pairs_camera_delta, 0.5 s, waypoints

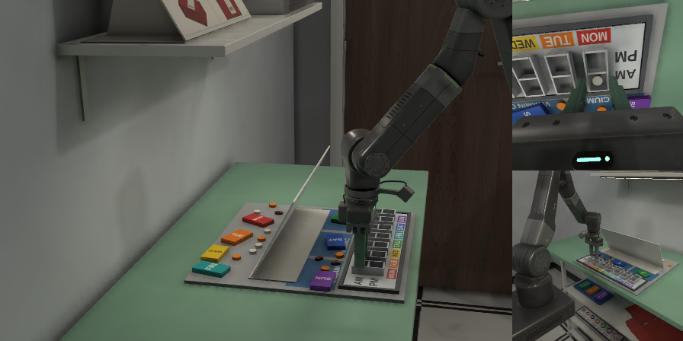R 212 175 1459, 3 96 29, -25 29 -92, 33. Base. Camera 645, -3 -96 -29

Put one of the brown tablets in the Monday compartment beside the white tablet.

position x=+0 y=-8 z=-2 rotation rx=+0.1 ry=-0.5 rz=-0.1 grip=-14 | base forward=+0 left=+0 turn_left=+0.0
